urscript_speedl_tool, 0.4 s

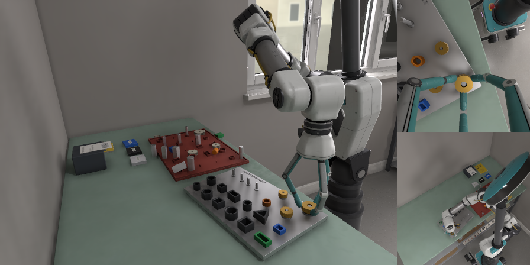R 262 425 577, 0 100 0, 89 -1 -46, 31, tips 0 -22 199, 19 11 199, -20 10 199. Base. Camera 1301, -2 34 94, 100 5 0

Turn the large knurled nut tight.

speedl(in_tool([0.001, 0.000, 0.000, 0.00, 0.01, 0.56]), a=5)
rq_move(206)
set_thumb([0.000, -0.026, 0.005])
set_index([0.041, 0.014, 0.012])
set_middle([-0.042, 0.019, 0.013])
set_base([0.000, 0.000, 0.000])
